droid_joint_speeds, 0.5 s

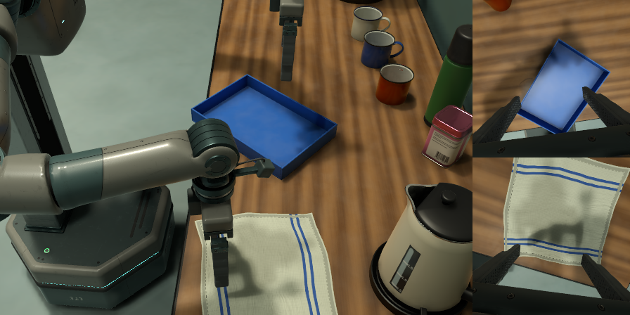R joints 64 72 -62 94 -98 93 9, 552 -560 866, 1 0 -100, 19 -98 0, 127. L joints 95 -4 -84 61 92 -98 65, 666 -113 995, 0 0 -100, 0 -100 0, 128. Torso joints 652. Camera 633 -1077 1624, -6 71 -70, 100 8 0

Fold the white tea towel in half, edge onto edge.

[0.24, -0.22, -0.04, -0.37, -0.06, 0.15, -0.16, 0.01, 0.00, 0.00, 0.00, 0.01, 0.00, 0.00, 0.01, 0.00, 0.000]
